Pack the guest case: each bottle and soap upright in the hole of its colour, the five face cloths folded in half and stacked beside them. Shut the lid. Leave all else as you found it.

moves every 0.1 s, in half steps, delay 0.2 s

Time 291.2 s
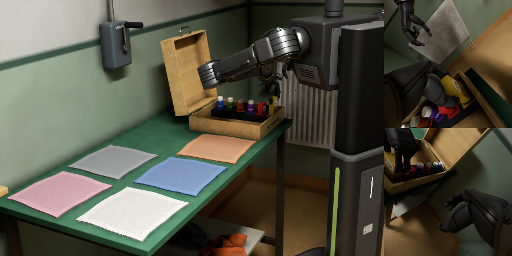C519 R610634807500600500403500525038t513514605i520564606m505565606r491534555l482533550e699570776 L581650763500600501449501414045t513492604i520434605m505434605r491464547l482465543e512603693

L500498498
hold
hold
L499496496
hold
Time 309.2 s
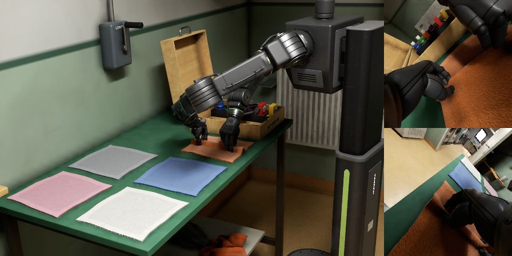C519 R529671683500600500451500413014t513530602i519559605m505555604r492533550l482533545e581598757 L499672700501600502451502413011t514467602i519443605m505445604r492467550l482467545e503599614

R503504504t499494502i500498500m500502501r500501503l500500502 Lt499507502i501500500m500498501r500500503l500500502
Rt499492501i501500500m500504501r500499503l500499503 L502506498t499511502i500498500m500496501l500501503
Rt499492501i501501500r500500506 Lt499512502r500501506
Rt500491501m500505501 Lt499512502i501497501m500495501
Rt500492501l500500501 L502504498t499513501i501497501m500495501r499500503l500500501
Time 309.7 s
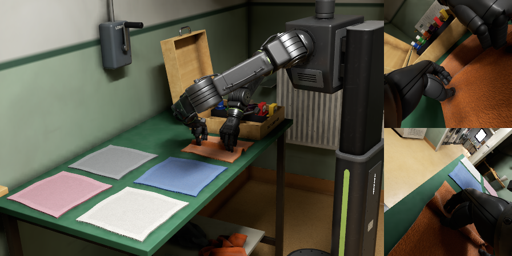C519 R529671683500600500451500413022t513524604i520559605m505557604r492533552l482533547e581598758 L499672699501600502451502413016t514472603i519442605m505444604r492466552l482467547e503599614

R504506501t500492501m500504501l500500501 Lt499514501m500495501l500500501
Rm500504502l500500501 Lt499514501i501496501m500495501l500500501
R504504501t500501500i500499500m500501501l501500502 Lt499505501i501499500m500498501l500500502
Rt500507499i500496500m500498500r500500499l501500501 Lt500495500i500502500m500502500r500500499l500500501
Rt501513497i499493498m500495498r500500497l501501498 Lt501487498i500506499m500506499r500500497l500499499
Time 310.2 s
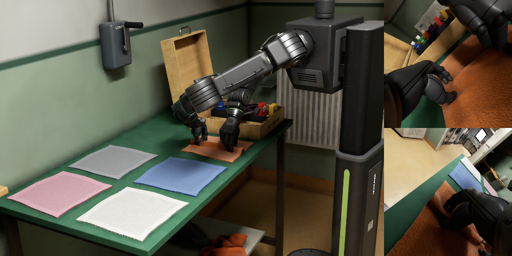C519 R529671683500600500451500413025t513521604i520560605m505558605r492534556l482533549e581598758 L499671699501600502451502413026t513480604i520442605m505441605r491466556l482467549e503599614

Rt501515496i499492498m500494498l501500498 Lt501480495i499509498m500509497l501500498
Rt502519493i499488496m500490496l500500498 L504504499t503472490i499513496m499513495l501499498
Rt502515494i499488497m500491497r500500498l500500498 Li498513496m499511496r500500498l501499498
Rt502516492i499486496m499490496r500500498 Lt502482491i498514495m499510496r500500498
R502504502t502516492i498487496m499490496r500500498l500500498 Lt502485493i499513496r500500498l500500498
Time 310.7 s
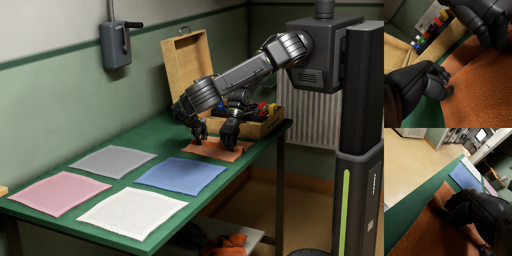C519 R529672683500600500451500413004t514537600i520555604m505552603r492534553l482533547e581598758 L499672699501600502451502413005t514464601i519446604m505446603r491466553l482466547e503599614

Rt502515493i498487496m499490497r500500498l500501498 L500504498r500500498l500500498
Rt502513494m500491497r500500498 Lt502487494i499511497m500510497r500500498
Rt502511495i499489497m500492497r500500498l500501498 Lt501489496i499510498m500509498r500499498l500500498
Rt501509497i499491498m500493498r500501498 Lt501492497i499508498m500508498r500499498l500499498
Rt502513495i499488497m500491497l500501499 L500506498t501486494i498511496m500511496
Rt502514494 Li498511496r500499499
Rt503519491i498485495m500488495r500501499 Lt502479490i498514495m499513494r500499499
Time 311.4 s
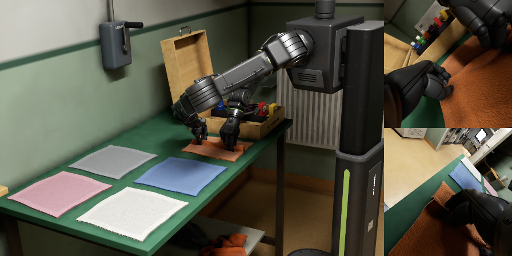C519 R529671683500600500451500413002t514537601i520553605m505551604r492535548l482535543e581598757 L499671699501600502451502413004t514465602i519448605m505448604r492465548l482465543e503599614

Rt503520489i498484494m499487494 L500504498t502478489i498515495m499514494
Lt503478488r500499499
Rt503521489m499487494r499501499 Lt503477488i498516494
Ri497484494 Lm499515494
Rm500487494 Lm499515493
Ri497483494
Lt503476487i498516494
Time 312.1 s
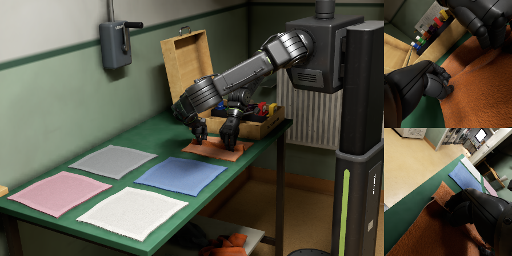C519 R529671683500600500451500413001t514538601i519553605m505550604r491536547l482535543e581598757 L499671699501600502451502413004t514465602i519449605m504448605r492464547l482465543e503599614

hold
Rm499486493
Rt503522488 Lm501516493
Rm498486494
hold
Ri497483493 Li498517493
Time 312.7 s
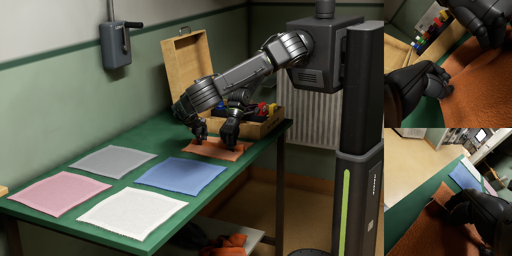C519 R529671683500600500451500413001t515537602i520552605m508549604r491536547l482535543e581598757 L499671699501600502451502413003t515465602i519449605m508449605r492464547l482465543e503599614

Lt502475486
R503504504i498482493
R503500504 L502500498
R503494504 L502494500
R503484504m497486493 L500482500
R503468504t502523487 L500468502498500500500
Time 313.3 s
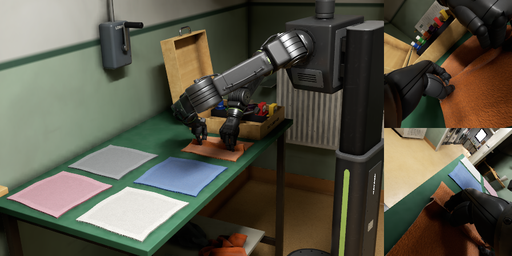C519 R529671683500600500451500413001t515537602i522551605m507549605r491536547l482535543e581597758 L499671699501600502451502413003t515465603i519450605m509449605r492464547l482465543e503599614

R503452504 L500450502
R503438504t504524487 L503438504498500500500t502474486
R501432504 L501430504498500502500
R500430502 L501430506
R499428504m503486493 L499428506498500500500
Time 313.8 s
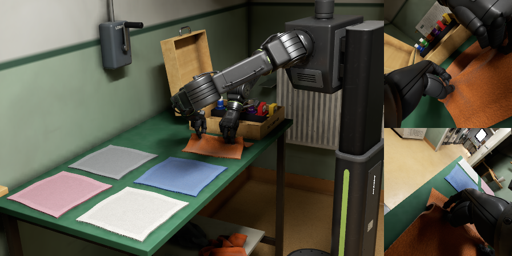C519 R529662684500600500451500413000t511537602i522548605m501548604r491536547l482535543e581592760 L499662700500600501451501413003t515465603i519450605m509449605r492464547l482465543e502594612

R500428508e496452513 L500430508496500501500
R500430512 L501428514
R499430516t504524487i495485494 L499430516
R500432518 L500432520
R500432522 L498432523
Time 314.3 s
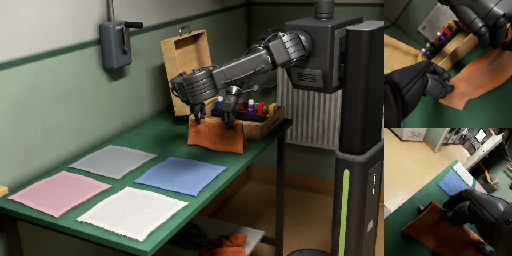C519 R528646686500600500451500413000t514537602i522549605m507549605r491536547l482535543e581583764 L498646702500600499451499413003t515465603i519450605m509449605r492464547l482465543e501589612

R501432524t503525486m497485492 L499432525e488476521
R499434525i495484493 L499434525
R500442520 L498440523
R499452516 L500450518
R500464512i494487494 L500464512
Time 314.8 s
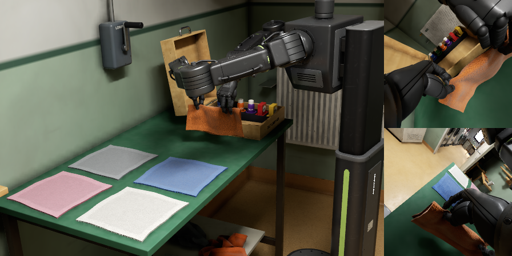C519 R528634690500600500451500413000t511538602i523546605m500548605r491536547l482535543e583575768 L497634707500600499451499413003t515465603i519450605m509449605r492464547l482465543e499585616

R500476510 L502476508
R503486505
hold
L502496502
hold
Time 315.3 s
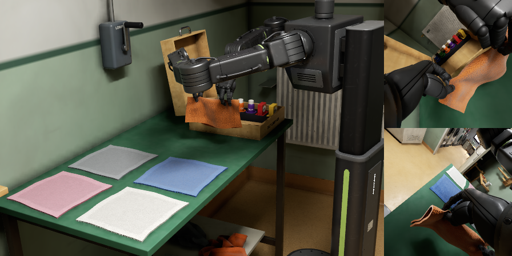C519 R527629692500600500451500413000t510538602i521546605m500548605r491536547l482535543e584573769 L497629708500600499451499413003t515465603i519450605m509449605r492464547l482465543e498584617

hold
hold
hold
hold
hold
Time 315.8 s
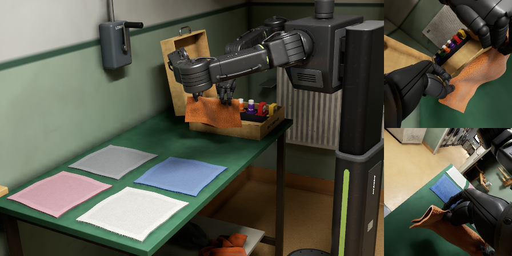C519 R527629692500600500451500413000t510538602i521546605m500548605r491536547l482535543e584573769 L497629708500600499451499413003t515465603i519450605m509449605r492464547l482465543e498584617

hold
hold
hold
hold
hold
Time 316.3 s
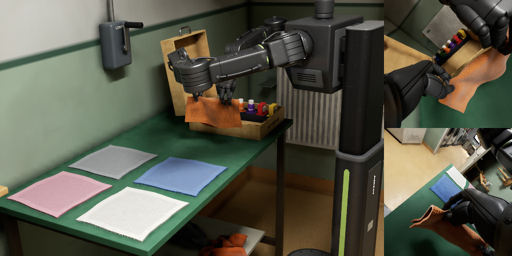C519 R527629692500600500451500413000t510538602i521546605m500548605r491536547l482535543e584573769 L497629708500600499451499413003t515465603i519450605m509449605r492464547l482465543e498584617

hold
R505498503 L505498505
R508498509 L508498511
R512498520 L514498520
R518500531e520492520 L518498531
R525500544e533494530 L525498544
R529500555 L529498555
R533498561 L533498561
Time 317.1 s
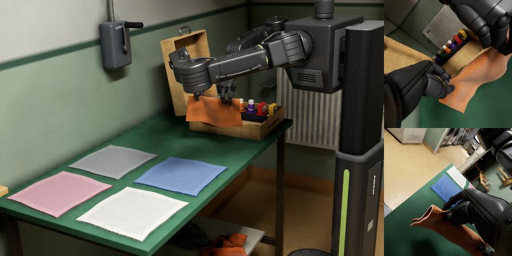C519 R529629696500600500451500413000t510538602i521546605m500548605r491536547l482535543e588572773 L499629713500600499451499413003t515465603i519450605m509449605r492464547l482465543e497584621

R533498565 L535500564
R535498564 L535498564
R533498565 L535498564
R535500562 L533498563
R533500563 L533498563e501498565
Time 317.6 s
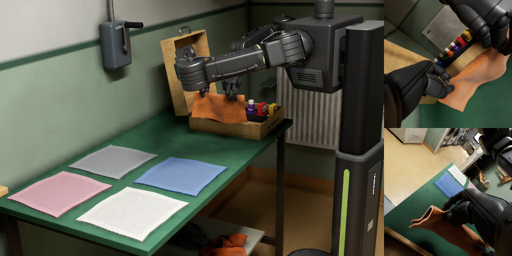C519 R535629708500600500451500413000t510538602i521546605m500548605r491536547l482535543e599573781 L505629725500600499451499413003t515465603i519450605m509449605r492464547l482465543e496586633

R535500562 L533498565
R533498565e558500527 L535498564
R533498565e558496525 L535498564
R533498563 L535498562
R533500563 L533500563
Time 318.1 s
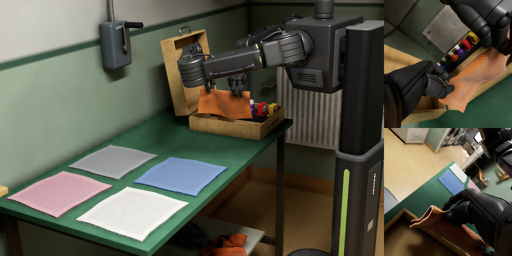C519 R542629722500600500451500413000t510538602i521546605m500548605r491536547l482535543e611574787 L511629738500600499451499413003t515465603i519450605m509449605r492464547l482465543e497585647

R535500562 L533500563
R535502562 L533500563
R535502562 L535502562
R535504560 L536502560
R535506560 L536504560
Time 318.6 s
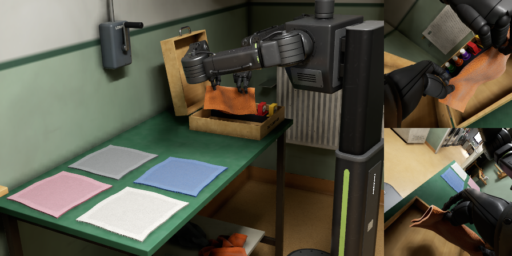C519 R548629735500600500451500413000t510538602i521546605m500548605r491536547l482535543e623575791 L517629752500600499451499413003t515465603i519450605m509449605r492464547l482465543e500586660

R536506560e555502507 L536506560
R536508560e552498506 L536508558
R536516558 L536516556
R531526553 L533526551
R524540540 L524540540
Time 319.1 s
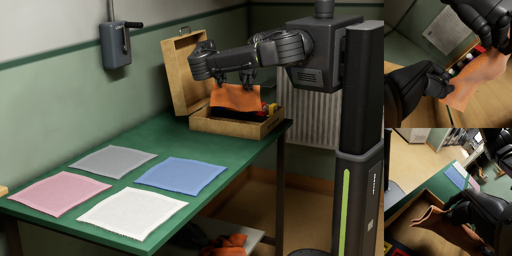C519 R556631749500600500451500413000t510538602i521546605m500548605r491536547l482535543e635575793 L525631766500600499451499413003t515465603i519450605m509449605r492464547l482465543e506587673

R517552525502500500500 L518552527
R509554515 L511552512
R505548503 L505548503e514520509
R502536500 L502534500e509514506
R502524498 L502522498e505506505
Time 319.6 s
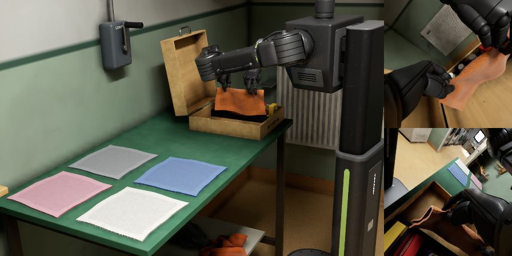C519 R559640755500600500451500413000t510538602i521546605m500548605r491536547l482535543e639579792 L529640772500600499451499413003t515465603i519450605m509449605r492464547l482465543e511592679

L502512498
hold
hold
hold
hold
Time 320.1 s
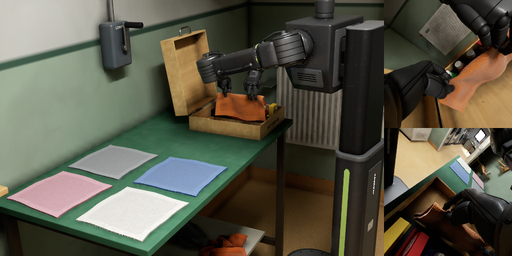C519 R560644756500600500451500413000t510538602i521546605m500548605r491536547l482535543e639581792 L529644772500600499451499413003t515465603i519450605m509449605r492464547l482465543e512592679

hold
R499498496 L499498496
R499498494 L499498494
hold
hold
R499498496
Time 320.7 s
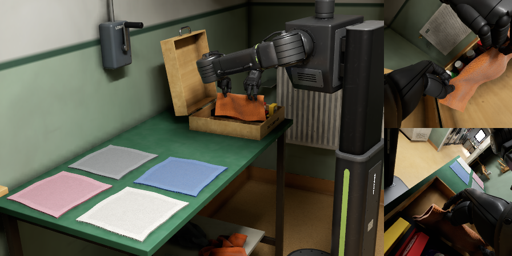C519 R560644755500600501451500413000t510538602i521546605m500548605r491536547l482535543e638581792 L529644772500600499451499413003t515465603i519450605m509449605r492464547l482465543e512592679

hold
hold
hold
hold
hold
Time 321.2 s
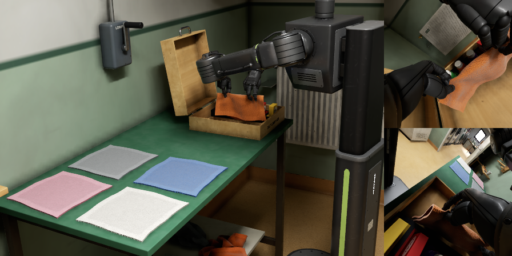C519 R559644755500600501451500413000t510538602i521546605m500548605r491536547l482535543e638581792 L529644772500600499451499413003t515465603i519450605m509449605r492464547l482465543e512592679

hold
R499500496 L499500496
R499504494 L499502494
R496508491502500498500 L496508491502500500500
R495514487504500497500 L495512485
R492518481505500497500 L492518481504500497500
R489522476505500497500 L489522478
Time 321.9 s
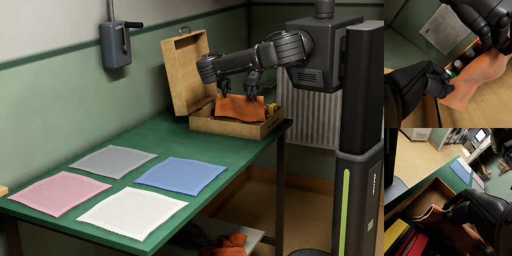C519 R559645754501600501451501413000t510538602i521546605m500548605r491536547l482535543e637581792 L528645771500600500451499413003t515465603i519450605m509449605r492464547l482465543e511593678

R486524472505500497500 L489522474504500497500
R486522470507500496500e460502496 L486522470504500499500m496515492
R483518467507500496500e460500496 L483518467504500499500
R483514465509500496500e460498496 L483516465504500497500
R483514465509500496500e458498494 L483516465504500497500
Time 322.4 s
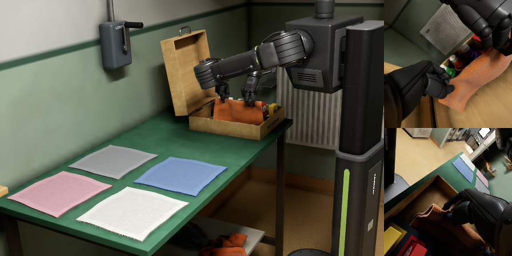C519 R556650749503600505451506413000t510538602i521546605m500548605r491536547l482535543e630582791 L526650766501600502451502413003t515465603i519450605m509449605r492464547l482465543e509597672

R483516467509500496500 L483516467504500497500i497517493
R484518469507500496500 L484518469505500497500
R484520469507500496500 L485520468i498517493
R486522470507500496500 L486524470504500497500
R486524470507500496500 L486524472504500497500
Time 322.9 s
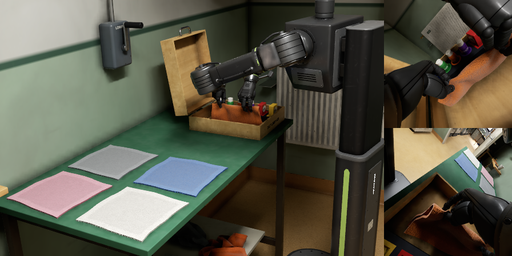C519 R553654743506599511452513413000t510538602i521546605m500548605r491536547l482535543e622583790 L522654760503600505451506413003t515465603i518450605m509449605r492464547l482465543e507600665

R486526472507500496500 L489526474504500497500
R489528474509500496500 L489528476506500499500
R489530478509500496500 L489530476
R492532479509500496500 L489532478504500499500
R492534481507500496500 L492532481504500497500
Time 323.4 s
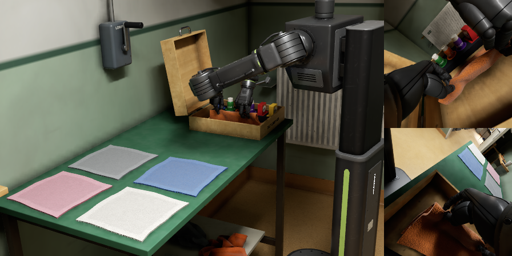C519 R550659738509598517452519414000t510538602i521546605m500548605r491536547l482535543e614585787 L519659755504600508451509413003t515465603i520450606m509449605r492464547l482465543e506604659

R493534483507500496500 L493532483504500497500
R493530485507500496500 L495528487504500497500
R496524489 L496524489504500499500m495516492
R498518490504500499500 L498518492504500499500
R501512494504502499500 L499512494
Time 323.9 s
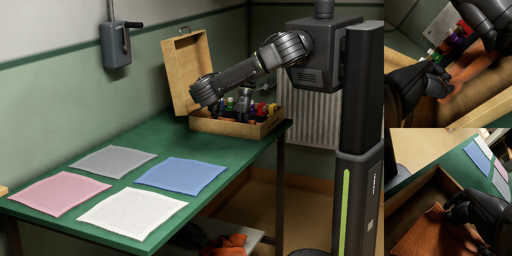C519 R548666735512597522453525415000t510538602i520546605m500548605r491536547l482535543e608588784 L517666752506599510452512413003t515465603i520450606m507449605r492464547l482465543e507608656

R501506496 L501506496
R502502498502500500500
hold
hold
hold
hold
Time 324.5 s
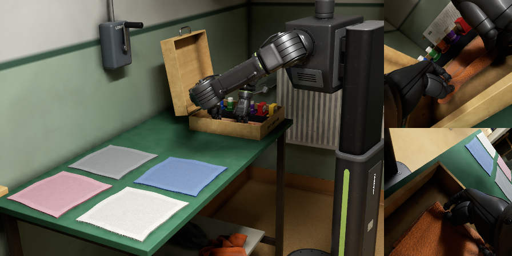C519 R548668735513596523453527416000t510538602i520546605m500548605r491536547l482535543e607589783 L517668751506599512451513414002t515465603i520450606m501451605r492464547l482465543e508609656

hold
R502498502 L502498500
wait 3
L502500500
R502500498
hold
Rt506521489i497489495m504487494 L502498500t502477488i498515494m503513493
R502498498t504506497i498498498m504495497r501498502l500500502 L502496498t500491496i499506497m503505497r500502502l501502502
R502496498t503489502i499509500m504506500r501497505l501497504 L502494498t498509501i500495500m502495500r500501504l501501504
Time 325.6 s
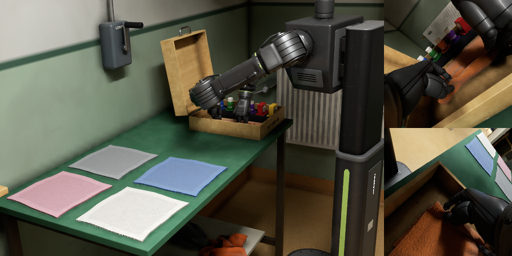C519 R548668735513596523453527416000t510538602i521546605m501548605r491536547l482535543e607589783 L517668752506599512451513414002t515465603i520450606m503451605r492464547l482465543e508609656

R502494498t502482502i500512500m503510500r500498508l501498506 Lt497515502i499491500m502491500r500501505l501502506
R502494498t501481502i499510500m503511500 L502494498t497517502i500491500m502490500r500501504l500501505
R502494498i499508500m503509500r500501503l500500503 L502494498t498511501i500494500m501493500r500500502
R502494498t500495500i499505500m503506500r500500501 L502494498t499504500i500498500m500498500r500500502
R502494498t499500500l500500501 L502494498t500499500r500500502l500500501
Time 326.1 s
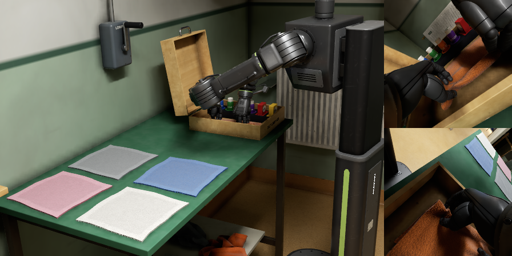C519 R548667735513596523453527416030t513519604i520561605m505560605r492534555l482533549e607589783 L517667751506599512451513414028t512481605i520441605m505440605r492466553l482468549e508609656

R500494498t500501500i499500500 L502494498t500499500i500501500
Rm501500500 L502494498
R500494498t500505499i499499500m500499500 L502492498r500500501
R502492498t500501500 L502492498
R501486496t500502500m500499500 L499486496t500501500i500499500m500499500
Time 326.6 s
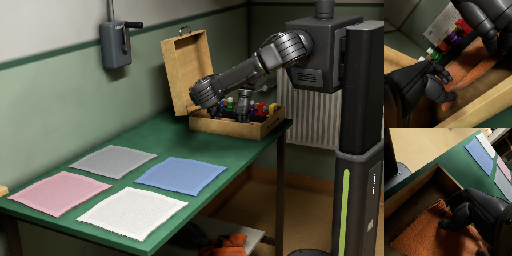C519 R548666735513596523453527416030t513520604i520563605m506562605r492533555l482533550e607588783 L517666751506599512451513414027t512481605i520441605m505441605r492466555l482468550e507608655

R501480496t501506499i499497500m500497499r500501499l500500499e494484501 L499480494
R499470494t501505499 L499470494t500502500i500498500m500498500
R498462492498500500500t500501500m500499500 L498462492i500498500e486478493
R498454492496500501500t499492501i500502500m500503500r500500501l500500501 L498454492498500500500t500503500i500497500m500497500e485472495
R498452492493500504500t499490501i500503500 L498450492496500503500i500497500e483468497
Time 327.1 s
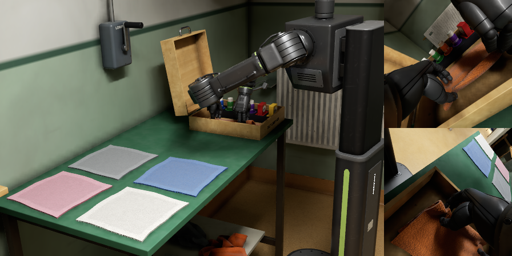C519 R547661734513597523453526416023t513525603i520560605m505560605r492534554l482533549e607585784 L517661750506599512452513414031t512482605i520439605m505439605r492466555l482468550e506606654

R499450494489500506500t500490501i500505501m501506501 L498450492495500503500t500504500i500496500m500496500
R499450494487500507500i499505500m501505500 L498450492493500504500
R499450494485500509500t500495500i499505500m501506500 L500450492491500504500t500504500i500496500m500496500
R498452492484500509500t500496500i499504500m501506500 L498452492491500504500t500504500i500497500m500497500
R499454494482500510500t500496500i499504500m501506500 L498452492491500506500t500504500i500496500m500496500
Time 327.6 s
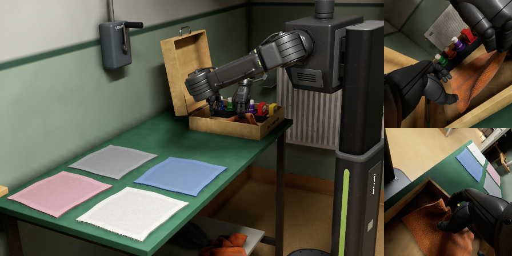C519 R546651732508599515452517414042t513513605i520568605m505567605r492534555l482533550e610582786 L516651749504600507451508413041t512487605i520434605m505434605r492466555l482468550e502599653

R499454494482500510500t500496500i499504500m501506500 L498454492491500506500t500504500i500496500m500496500
R499456496484500509500t500496500i499504500m501505500 L499456494491500506500t500504500i500496500m500496500
R499462496487500509500m500504500 L499462494493500504500
R501472496489500506500t500497500 L499470496495500503500i500498500m500498500
R501480496i498499500 L501480496
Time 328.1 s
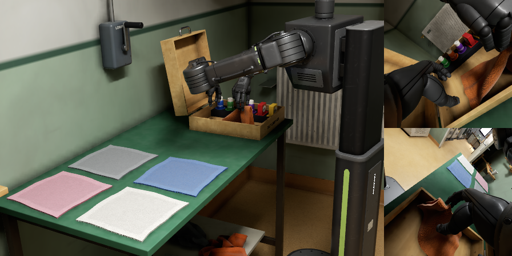C519 R546643731502600504451505413054t512508605i520575605m505574605r492534555l482533550e616581788 L515643748501600501451502413051t512492605i520429605m505429605r492466555l482468550e500594654

R501488496495500503500t500499500m501501500 L502486498
Ri499498500m501500500 L502494498498502500500
Ri499497499
R502498498500500500500m501500500
Ri499497500m501500500
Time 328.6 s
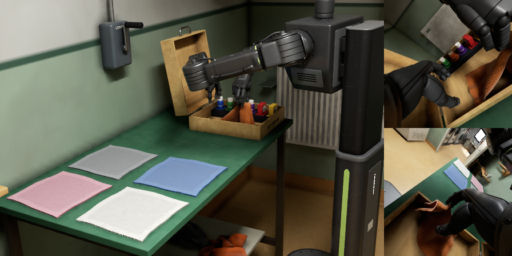C519 R546640731500600501451500413055t512507605i520574605m505574605r492534555l482533550e617581789 L515640747500600499451499413052t512493605i520428606m505428605r492466555l482468550e500592654

Ri499497500m501500500 L502498498
Rm501499500
hold
hold
Rm502500500
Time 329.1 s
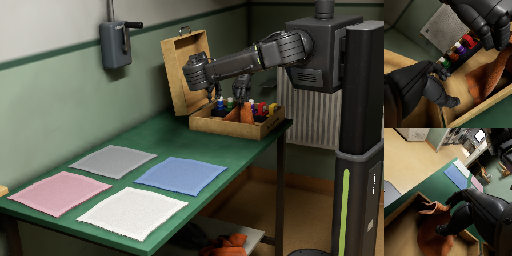C519 R546640731500600501451501413053t512507605i520572605m505572605r492534555l482533550e617581789 L515640747500600499450499413052t512493605i520428605m505428605r492466555l482468550e500592654

hold
Ri499499501
Rm501501500
hold
hold
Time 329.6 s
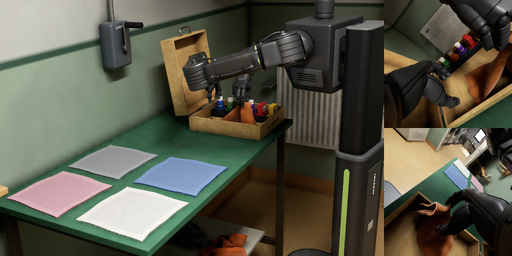C519 R546640731500600501451501413053t512507605i520572605m506572605r492534555l482533550e617581789 L515640747500600499451499413052t512493605i520428605m505428605r492466555l482468550e500592654

hold
hold
hold
Rt500503500i499497500m500497500
R499500496i500499500m500498500
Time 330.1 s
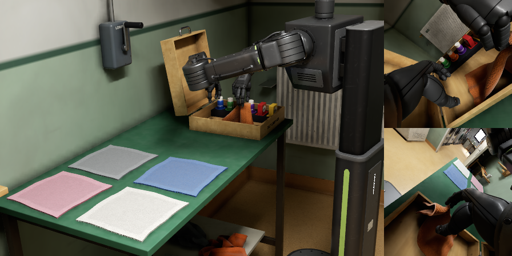C519 R546640731500600501451501413053t512507605i520572606m506572605r492534555l482533550e617581789 L515640747500600499451499413052t512493605i520428605m505428605r492466555l482468550e500592654

Rt501508500i500497500m500496500r500500498l501500498
R499500494t500503500i500497500m500496500r500499500l501500500
Rt500504500i500496500m500495500
R501500494t500504500i500495500m500495500r500500501l500500501
Rt500504500i500494500m500494500
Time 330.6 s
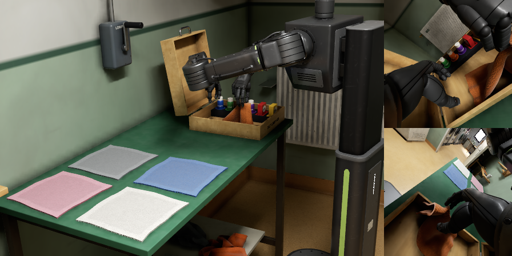C519 R545640730500600501451501413042t513513605i520567606m505567606r492533555l482533550e617581788 L515640747500600499451499413052t512493605i520428605m505428605r492466555l482468550e500592654

R499500494t500504500i500494500m500494500
Rt500504500i499494500m500494500
R499500496t500504500i499493500m500494500
R499500494t500504500i500494500m500494500
Rt500505500i500493500m501494500
